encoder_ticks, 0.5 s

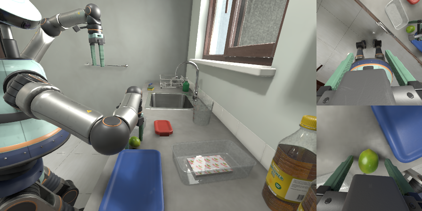R joints 54 69 -56 121 -99 97 -53, 355 -308 20, -3 0 -100, -98 -18 2, 80. L joints 145 2 -105 72 -34 98 -114, 347 -26 351, 0 0 -100, 0 -100 0, 80. Torso joints 367. Camera 15 -791 404, 67 66 -33, 71 -71 3
2658,2838,1416,3419,919,3150,1443,80,3700,2076,851,2869,1656,3164,752,80,367

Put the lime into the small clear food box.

2653,2838,1413,3423,910,3145,1446,41,3700,2076,851,2869,1656,3164,752,80,367
